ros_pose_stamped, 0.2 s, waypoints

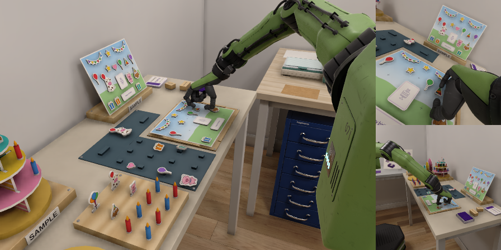R 426 -612 10, 1 19 -98, 99 -10 -1, 18, tips 17 23 107, 17 70 107, 7 44 70, -10 41 62. Base. Camera 230 346 522, 21 -84 -51, -97 -24 -1
pose: {position: {x: 0.4256, y: -0.6121, z: 0.0096}, orientation: {x: -0.740, y: -0.666, z: -0.065, w: 0.068}}
gripper: {position: 0.0183}
thumb: {thumb_x: 0.0172, thumb_y: 0.0235, thumb_z: 0.1067}
index: {index_x: 0.0174, index_y: 0.0695, index_z: 0.1074}
middle: {middle_x: 0.0065, middle_y: 0.0440, middle_z: 0.0697}
ring: {ring_x: -0.0097, ring_y: 0.0415, ring_z: 0.0619}
base: {forward: 0.0000, left: 0.0000, turn_left: 0.000}

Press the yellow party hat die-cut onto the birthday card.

pose: {position: {x: 0.4149, y: -0.6106, z: 0.0076}, orientation: {x: -0.733, y: -0.672, z: -0.066, w: 0.083}}
gripper: {position: 0.0186}
thumb: {thumb_x: 0.0171, thumb_y: 0.0228, thumb_z: 0.1067}
index: {index_x: 0.0174, index_y: 0.0690, index_z: 0.1074}
middle: {middle_x: 0.0065, middle_y: 0.0438, middle_z: 0.0731}
ring: {ring_x: -0.0097, ring_y: 0.0407, ring_z: 0.0648}
base: {forward: 0.0000, left: 0.0000, turn_left: -0.001}
